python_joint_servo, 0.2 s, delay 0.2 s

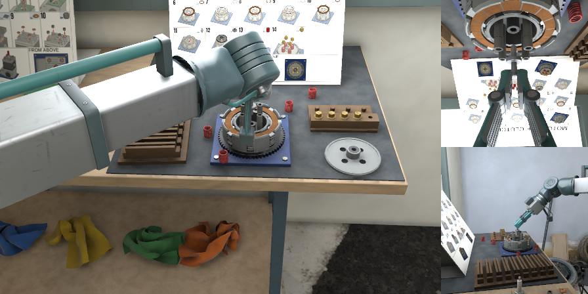R joints 49 86 108 110 39 -59 119, 659 -506 120, 71 0 -70, 0 100 0, 6. Torso joints 640. Base. Camera -12 -528 581, 74 10 -66, 9 -99 -5
arm.servo_j([0.847, 1.500, 0.108, 0.110, 0.675, -1.027, 2.072])
arm.gripper.move(0.006)
torso.move(0.640)
base.move(0.000, 0.000, 0.000)

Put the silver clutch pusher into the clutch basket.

arm.servo_j([0.843, 1.477, 0.110, 0.112, 0.661, -1.018, 2.072])
arm.gripper.move(0.000)
